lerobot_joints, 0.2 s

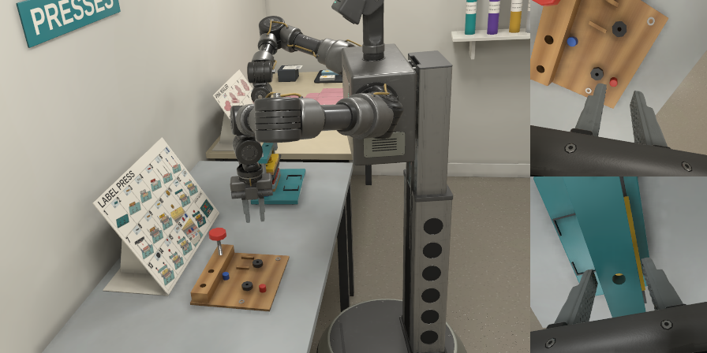R joints 110 39 -120 130 -67 1 94, 414 -268 957, 0 0 -100, 99 -13 0, 52. L joints 115 48 -119 128 -72 7 80, 420 319 991, 0 0 -100, -100 -5 0, 29. Torso joints 756. Base. Camera 258 1687 1759, 8 -90 -43, -99 -4 -9
{"right_j1.pos": 110.1, "right_j2.pos": 39.2, "right_j3.pos": -120.4, "right_j4.pos": 129.6, "right_j5.pos": -67.2, "right_j6.pos": 1.5, "right_j7.pos": 94.1, "right_grip.pos": 47, "left_j1.pos": 115.3, "left_j2.pos": 48.3, "left_j3.pos": -119.3, "left_j4.pos": 128.5, "left_j5.pos": -71.9, "left_j6.pos": 6.7, "left_j7.pos": 80.2, "left_grip.pos": 26, "t1.pos": 756.2, "forward.pos": 0.0, "left.pos": 0.0, "turn_left.pos": 0.0}

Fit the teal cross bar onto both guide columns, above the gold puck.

{"right_j1.pos": 110.3, "right_j2.pos": 39.1, "right_j3.pos": -120.3, "right_j4.pos": 129.6, "right_j5.pos": -67.3, "right_j6.pos": 1.6, "right_j7.pos": 94.2, "right_grip.pos": 47, "left_j1.pos": 115.3, "left_j2.pos": 48.5, "left_j3.pos": -119.3, "left_j4.pos": 128.5, "left_j5.pos": -71.9, "left_j6.pos": 6.7, "left_j7.pos": 80.0, "left_grip.pos": 26, "t1.pos": 756.1, "forward.pos": 0.0, "left.pos": 0.0, "turn_left.pos": 0.0}
